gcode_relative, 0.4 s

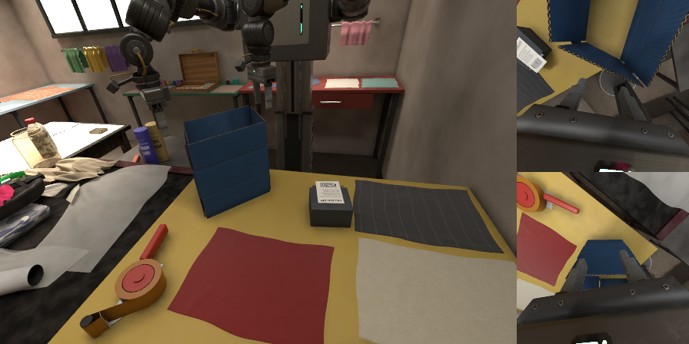R 687 -228 1111, 0 0 -100, -66 -76 0, 60. L 428 -1 1110, 0 -1 -100, -66 -75 1, 60. Base. Camera 1218 267 1366, -78 -31 -54, -32 95 -8

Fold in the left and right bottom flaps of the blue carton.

T1 G91 G1 X-0.2 Y-0.3 Z0.0
